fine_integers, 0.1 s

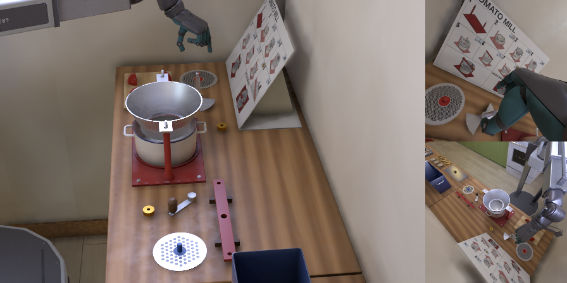R 806 164 167, 0 -1 -100, 94 -35 0, 46, tips 15 3 122, 15 91 122, 6 36 87, -9 32 78, -19 32 71. Base. Camera 461 -1678 1142, 17 80 -58, 98 -21 0
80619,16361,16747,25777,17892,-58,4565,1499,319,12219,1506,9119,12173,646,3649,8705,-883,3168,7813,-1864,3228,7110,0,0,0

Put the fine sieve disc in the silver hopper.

81465,19381,12708,24603,19460,-54,3297,1499,1319,12218,1502,8339,12320,649,3642,8690,-899,3156,7838,-1761,3245,7102,1,29,-1
